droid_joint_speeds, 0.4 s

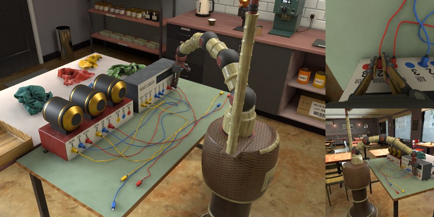R joints 32 52 21 50 8 50 -41, 732 -403 69, 17 3 -99, -8 100 1, 13. Torso joints 307. Base. Camera -507 1333 1135, 53 -68 -51, -78 -62 1

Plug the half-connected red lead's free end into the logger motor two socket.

[0.01, -0.06, 0.03, 0.06, -0.02, -0.02, 0.00, 0.82, 0.000, 0.001, 0.000, 0.004]
